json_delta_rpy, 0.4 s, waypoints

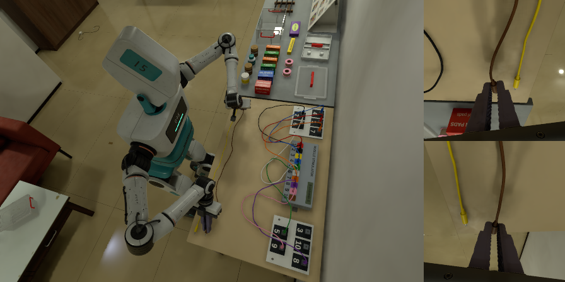R 340 -371 52, 1 -50 -87, 98 -15 10, 11. L 355 332 49, 4 52 -85, -99 -10 -11, 11. Base. Camera 594 -500 1129, -28 45 -85, 95 28 -17

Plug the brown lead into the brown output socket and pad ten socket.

{"right": {"position": {"x": 94.3, "y": 14.2, "z": 57.3}, "rotation": {"roll": 20.1, "pitch": -10.7, "yaw": -15.0}, "grip": 0.00}, "left": {"position": {"x": 61.1, "y": -108.7, "z": 63.1}, "rotation": {"roll": -18.6, "pitch": -10.1, "yaw": 14.8}, "grip": 0.00}}
